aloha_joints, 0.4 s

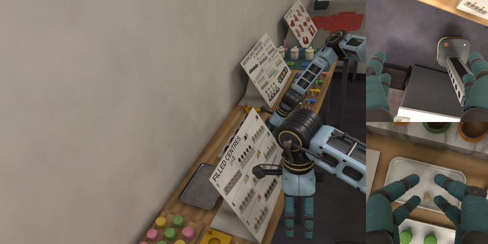R joints 72 71 -104 115 -141 49 -21, 486 -305 898, 50 -2 -87, -4 -100 0, 19, tips 19 -18 131, 19 18 131, -19 18 131, -19 -18 131. L joints 152 75 -128 106 110 -108 119, 394 380 1225, 0 0 -100, 0 -100 0, 112, tips 19 66 131, 19 -66 131, -19 -66 131, -19 66 131. Torso joints 784. Base. Camera 427 865 1823, 30 -77 -56, -95 -23 -19
[2.653, 1.316, -2.237, 1.855, 1.915, -1.879, 2.077, 1.00, 0.019, 0.066, 0.131, 0.019, -0.066, 0.131, -0.019, -0.066, 0.131, -0.019, 0.066, 0.131, 1.249, 1.241, -1.817, 2.000, -2.467, 0.857, -0.368, 0.17, 0.019, -0.018, 0.131, 0.019, 0.018, 0.131, -0.019, 0.018, 0.131, -0.019, -0.018, 0.131, 0.784, 0.000, 0.000, 0.000]

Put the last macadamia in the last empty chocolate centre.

[2.654, 1.316, -2.237, 1.855, 1.915, -1.880, 2.077, 1.00, 0.019, 0.066, 0.131, 0.019, -0.066, 0.131, -0.019, -0.066, 0.131, -0.019, 0.066, 0.131, 1.218, 1.212, -1.839, 1.955, -2.510, 0.811, -0.338, 0.17, 0.019, -0.018, 0.131, 0.019, 0.018, 0.131, -0.019, 0.018, 0.131, -0.019, -0.018, 0.131, 0.784, 0.000, 0.000, 0.000]
